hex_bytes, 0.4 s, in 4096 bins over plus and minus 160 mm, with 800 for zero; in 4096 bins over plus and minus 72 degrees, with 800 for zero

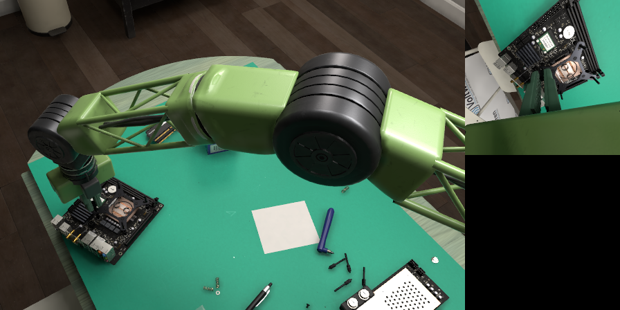R -271 833 528, 0 100 0, 78 0 63, 8. Base. Camera 884, 2 78 63, 100 -2 0

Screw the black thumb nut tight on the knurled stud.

7FD8087F5801800BE5F08800800800
